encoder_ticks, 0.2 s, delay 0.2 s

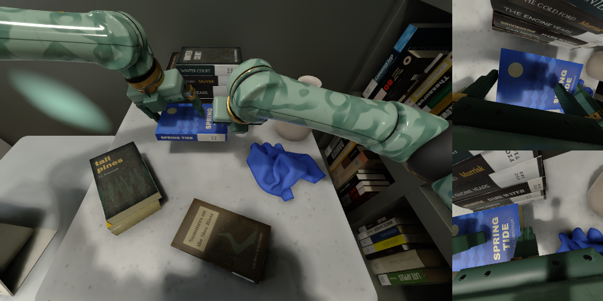R joints 95 12 -80 102 78 -100 106, 586 53 854, 54 24 -81, 23 -96 -13, 0. L joints 131 48 -115 111 113 -69 88, 571 186 870, 27 -21 -94, 9 -96 25, 110. Torso joints 165. Base. Head 9 52. Camera 225 12 1188, 61 9 -78, 15 -99 0
3129,2188,1141,3206,2936,912,3258,0,3539,2595,737,3312,3339,1258,3044,110,165,0,0,2048,2146,2635

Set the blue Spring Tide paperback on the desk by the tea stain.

3030,2187,1090,3206,2791,1000,3239,0,3440,2606,702,3345,3174,1371,3071,110,166,0,0,2048,2145,2635
